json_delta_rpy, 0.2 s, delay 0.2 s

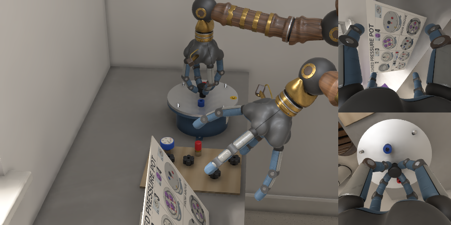R 512 -463 146, 1 0 -100, 21 -98 1, 32, tips 0 -25 178, 25 1 178, -1 27 178, -26 1 178. L 556 149 291, 64 -9 -76, -54 -76 -36, 195, tips 0 110 179, 110 0 179, 0 -110 179, -110 0 179. Base. Camera 810 1203 1078, -9 -85 -52, -99 12 -2

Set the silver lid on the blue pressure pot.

{"right": {"grip": 0.21, "thumb": {"thumb_x": 0.0, "thumb_y": -4.2, "thumb_z": 0.1}, "index": {"index_x": 3.8, "index_y": -0.1, "index_z": 0.1}, "middle": {"middle_x": 0.0, "middle_y": 3.7, "middle_z": 0.1}, "ring": {"ring_x": -3.7, "ring_y": -0.1, "ring_z": 0.1}}}
